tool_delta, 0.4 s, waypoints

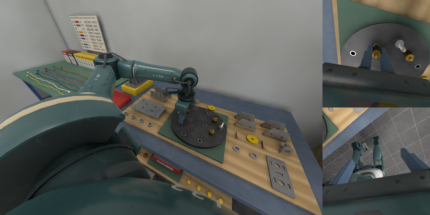R 325 98 -42, 0 100 0, 66 0 -76, 110. L 100 377 367, 0 100 -1, 48 1 88, 19. Base. Head 49 40. Camera 442, 0 64 77, 100 0 0

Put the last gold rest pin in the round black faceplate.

R500500500 L500501505500501500491 B500500500
